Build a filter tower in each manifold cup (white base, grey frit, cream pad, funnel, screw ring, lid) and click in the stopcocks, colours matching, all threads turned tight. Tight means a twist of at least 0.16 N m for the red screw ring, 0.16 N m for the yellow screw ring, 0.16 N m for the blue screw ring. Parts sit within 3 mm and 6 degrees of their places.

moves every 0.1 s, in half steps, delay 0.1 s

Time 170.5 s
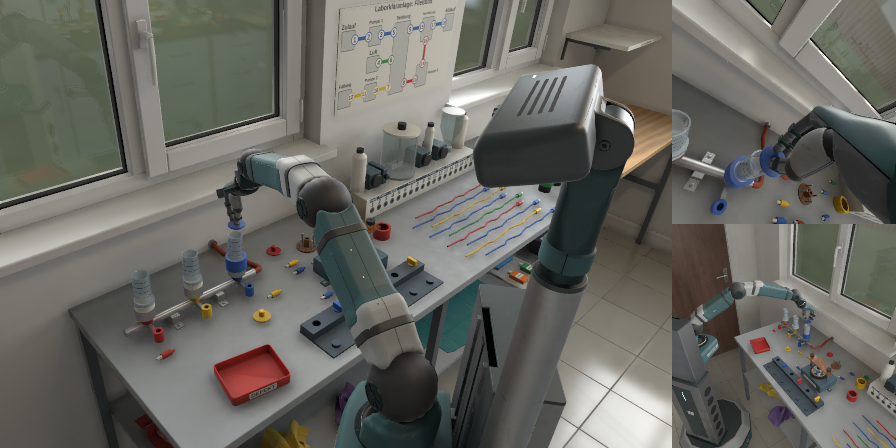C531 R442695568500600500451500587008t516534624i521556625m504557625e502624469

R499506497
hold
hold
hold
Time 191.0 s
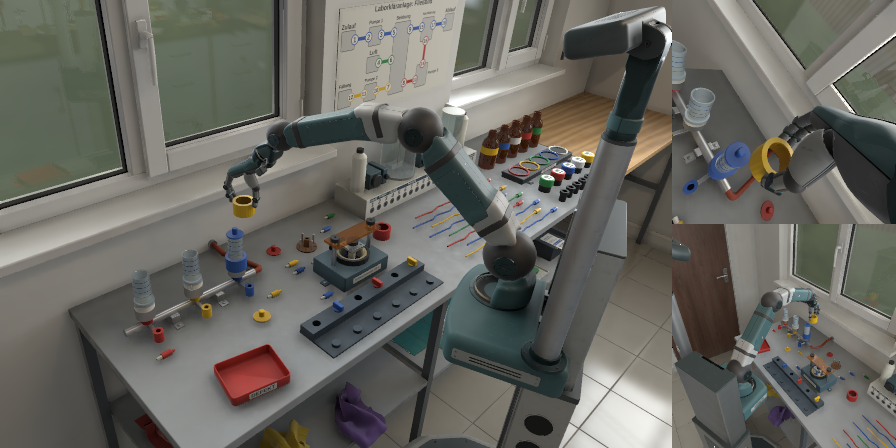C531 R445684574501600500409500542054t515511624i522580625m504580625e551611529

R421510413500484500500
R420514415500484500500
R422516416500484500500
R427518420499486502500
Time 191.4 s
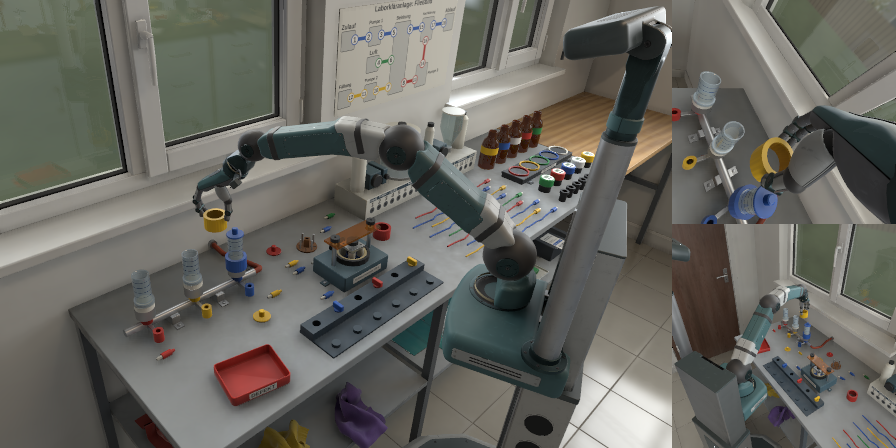C531 R429686557501600500405501531054t515511624i522580625m504580625e541620525

R446526440499490502500
R467534463499494502500
R484528482
R493518492
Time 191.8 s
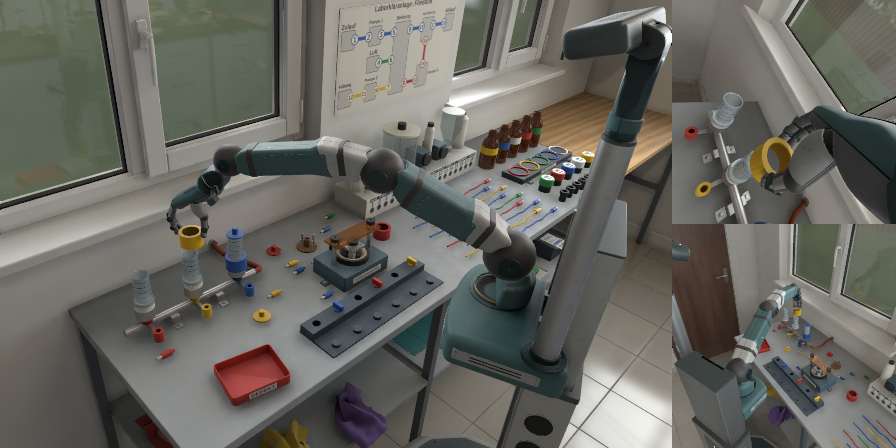C531 R418691544501600500403501523054t515511624i522580625m504580625e532631521

R499506497
hold
hold
hold
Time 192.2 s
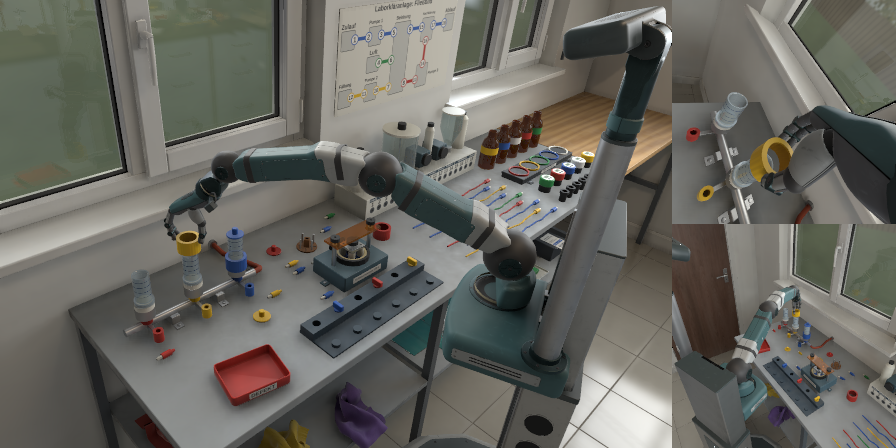C531 R417694543500600500403500523054t515511624i522579625m504580625e532632521

hold
R499518502
R501536503
R501552503
R502556501
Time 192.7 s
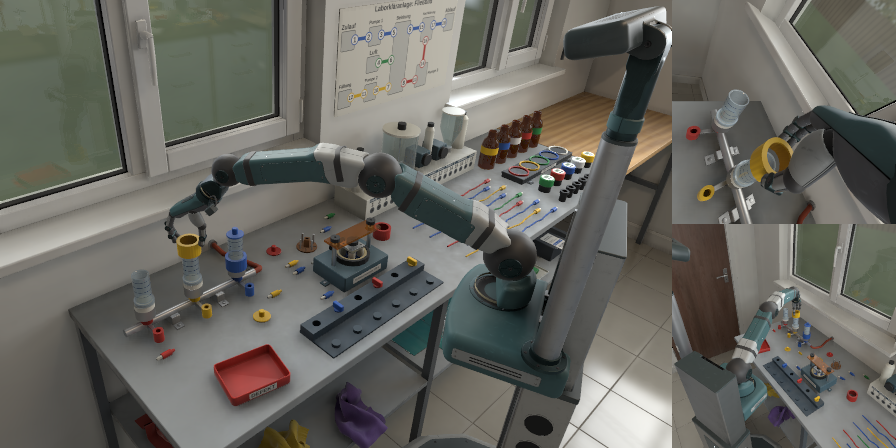C531 R417697544500600500403500523054t515511624i522580625m504580625e531633521

R500558500
R500558500
R500558500
R500558500
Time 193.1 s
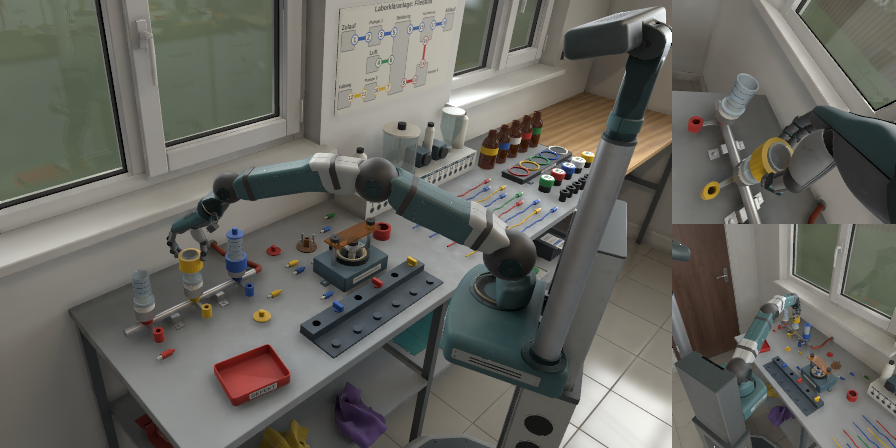C531 R417709544500600500403500523054t515511624i522580625m504580625e530637521

R500554500
R500550500
R500532500
R500518500
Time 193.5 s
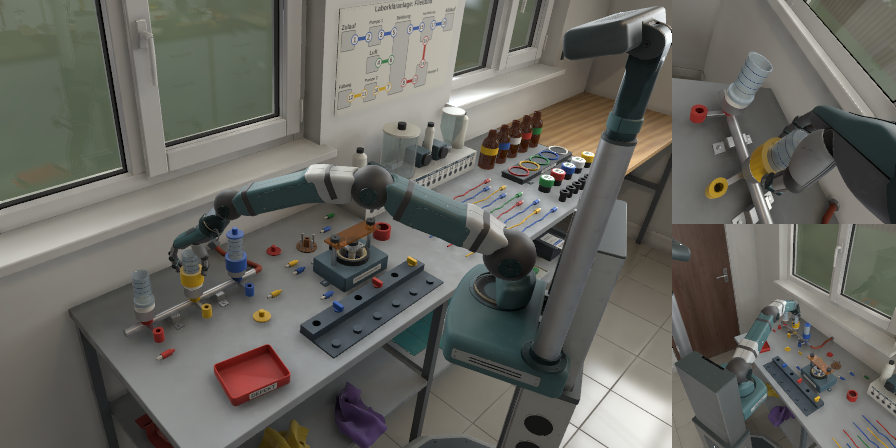C531 R417722544500600500403500523054t515511624i522579625m504580625e528643522

hold
hold
R502504501t501509500i499494500m500498500
R503506499501498498500t500503500i500498500m500499500
R508504497499498493500t500499500i500501500m500501500
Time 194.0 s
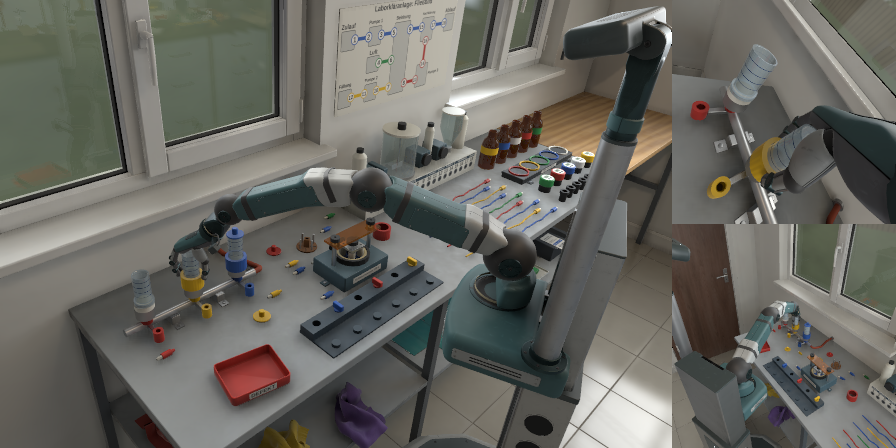C531 R417723543500600500403500523054t515511624i522580625m504580625e527643522

R512502497498500490500t500496500i500503500m500503500
R515502511498502490500
R516502527499504493500t500498500
R524504533499506497500
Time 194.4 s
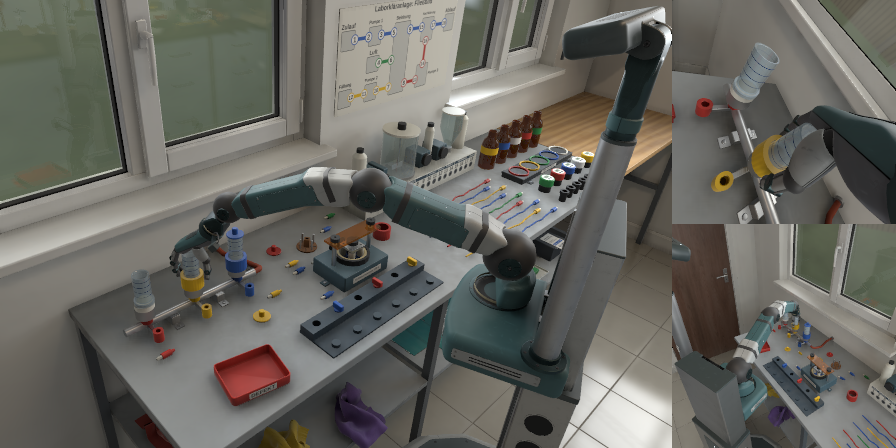C531 R418722544504600499403505523063t515508624i522586625m504585625e527643522

R526504530501506503500i500494500
R494500517504502515500i500493500
R460500506508500526500i500492500
R464498488506496525500i500495500
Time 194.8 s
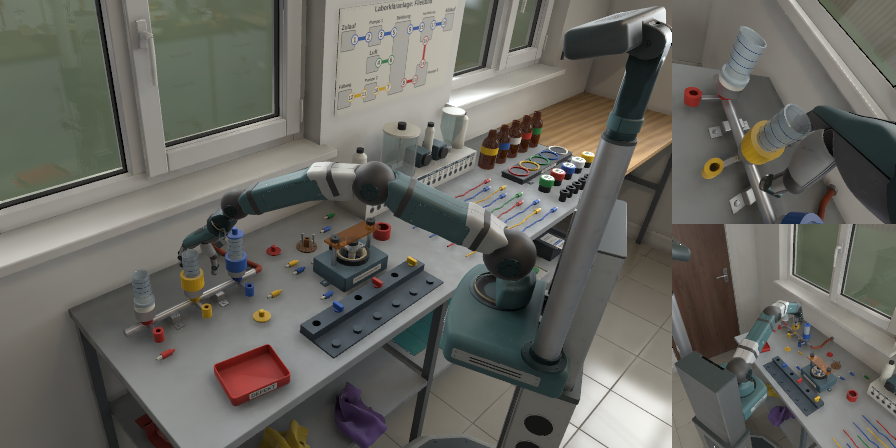C531 R420723550501600500403501526061t515508624i522585625m504583625e529640524

R491498472504496515500i500501500m500501500
R502496463500496504500i500503500
R494500464499496497500t503503500
R486504469499494493500
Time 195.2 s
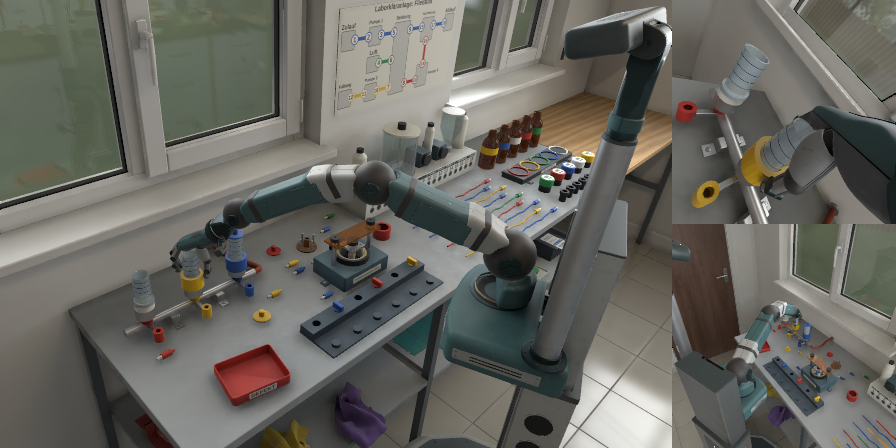C531 R416722545489599502403489523062t513506624i522583625m504584625e529639522

R481502474499496493500t503505500
R475502477499496493500
R477502478497496492500t502506500
R513502477497498488500t501507500
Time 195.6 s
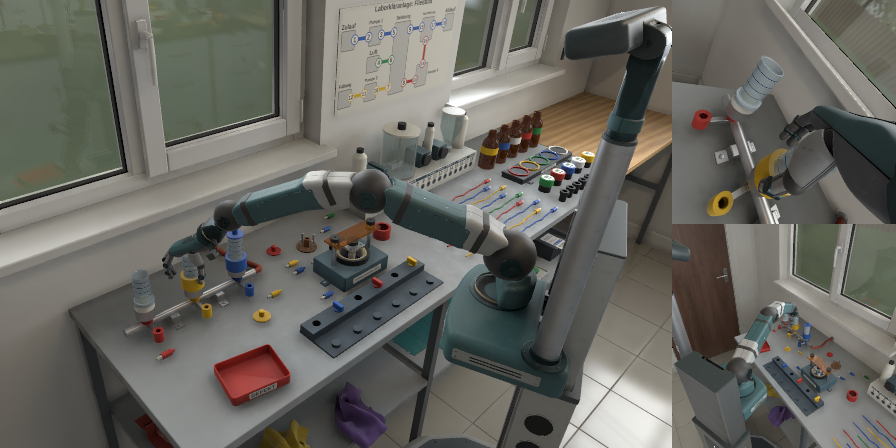C531 R413723539494600501402494520064t516505624i522584625m504584625e527644520

R550500481496498485500
R544494500497500488500t499501500
R512496521498504490500t498498500i499501500
R498502537498506495500
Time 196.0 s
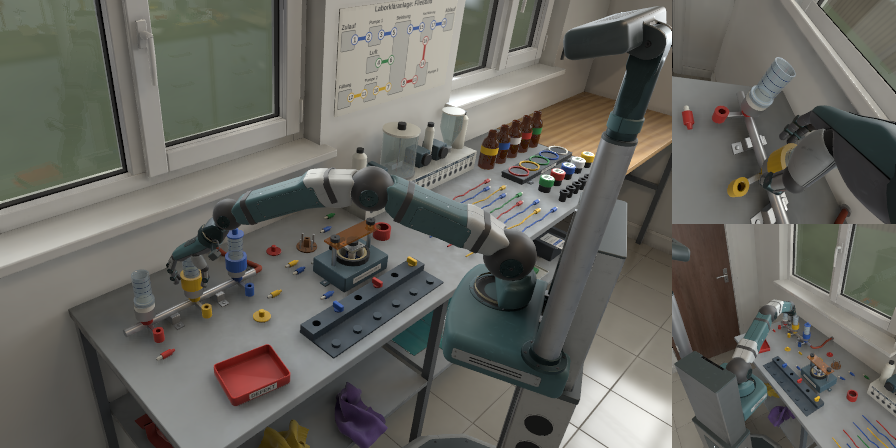C531 R418723536503600500402503519060t517511624i522584625m505588626e528641519

R505500542499506497500m499495499
R511498543501506498500m499495499
R512500541499506497500m499493499
R522500539500506500500i500496500m500493500
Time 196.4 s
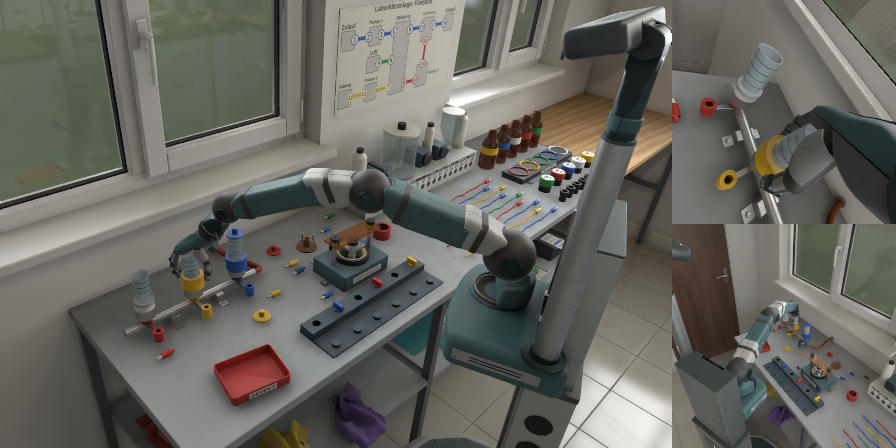C531 R418723543506600499403506523064t515509624i521588625m504588625e527644522

R525500531500506504500
R494500522505502518500i500493501m500501501
R459500508507500528500i500492501m500503500
R464500488506496525500i500496500m500503500
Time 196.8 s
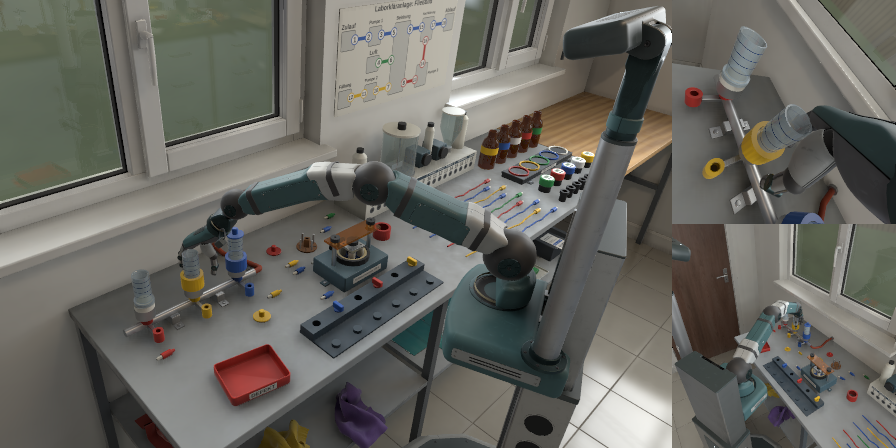C531 R420723550501600500403501526060t515509624i521586625m504582625e529640524

R490498473504496515500i500501500
R501496465500494504500
R494500464500496496500t503503501i500502500
R486504469499496493500t503503501
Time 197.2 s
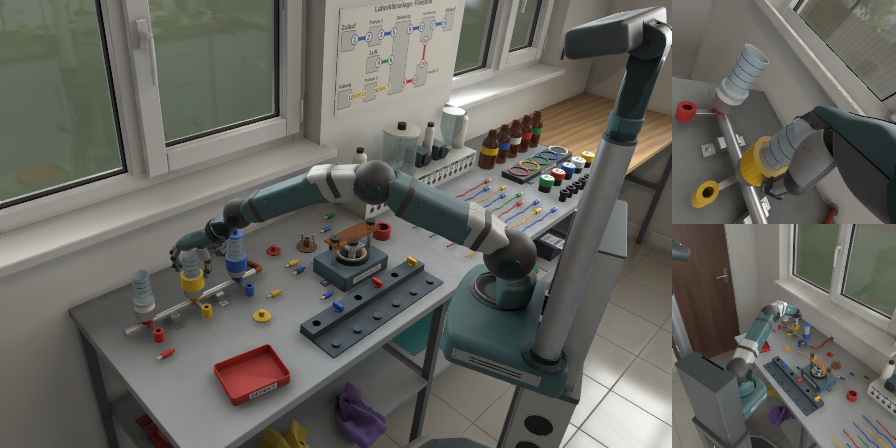C531 R416722545489599503403489523063t513506624i521584626m504585625e529639522

R481502474498496495500t504505501
R475504477499496493500
R477504478498496490500t502507500
R513502477497498488500t501507500
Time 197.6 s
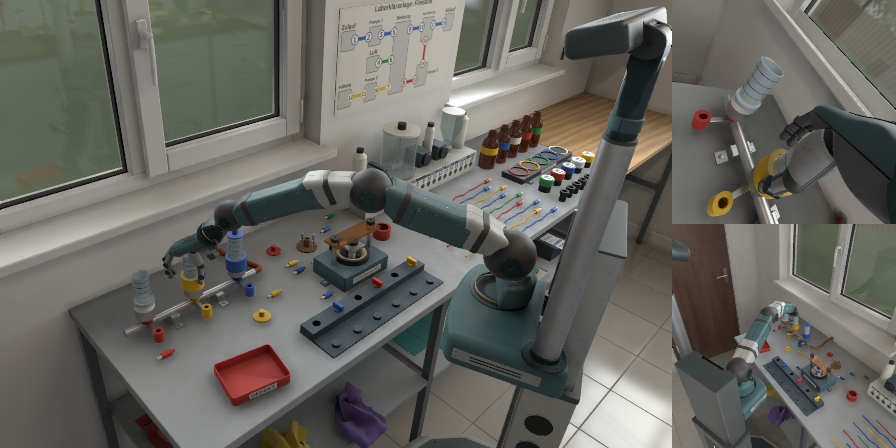C531 R413723539494600501402494520064t516505625i521584625m504585625e527644520

R549498479496498485500t500506500
R542494500497500488500t499501500
R511498523497504492500t498498500
R498504537498506495500t498497500
